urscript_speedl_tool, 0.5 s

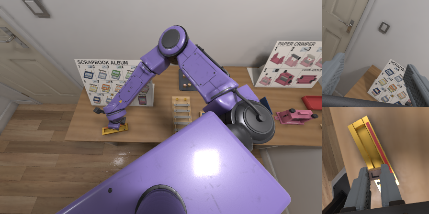R -252 648 196, -30 95 -2, 7 4 100, 19. L -518 267 -63, -30 7 95, 90 -32 31, 94. Base. Head -33 64. Camera 1528, 0 90 43, 100 0 0

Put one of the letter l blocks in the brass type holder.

speedl(in_tool([0.073, -0.015, 0.051, 0.06, 0.05, -0.39]), a=5) # right
rq_move(211) # right
speedl(in_tool([0.000, 0.000, 0.000, 0.00, 0.00, 0.00]), a=5) # left
rq_move(0) # left
set_base([0.000, 0.000, 0.000])
set_head([0.00, 0.00])
